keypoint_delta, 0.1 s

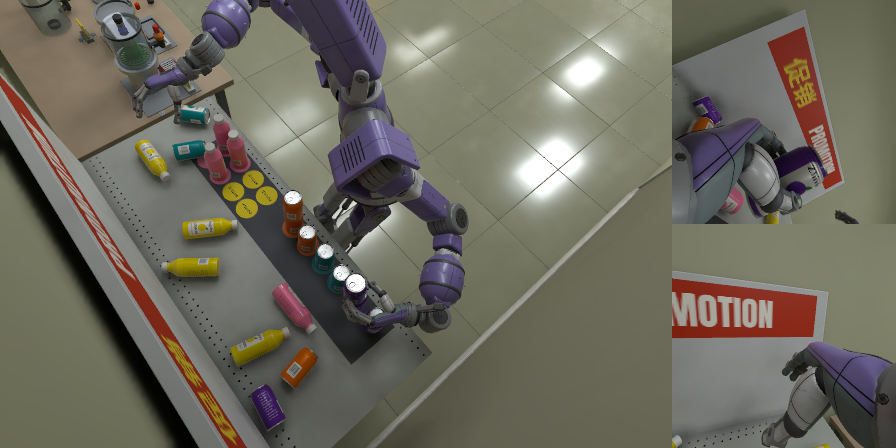R -421 908 733, -22 77 -60, -94 -34 -9, 77, tips 15 1 125, 21 93 125, 4 93 126, -12 93 122. L 122 983 276, -71 -22 67, 68 1 73, 51, tips 15 -12 124, 20 -79 125, 3 -79 125, -12 -78 121. Base. Camera 1214, 6 90 42, 100 -7 0

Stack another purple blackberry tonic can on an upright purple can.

R500500500t500500500i500500500m500500500r500500500 L546512486476491477503492493t502469494i500516497m501510497r501504499 B500500500
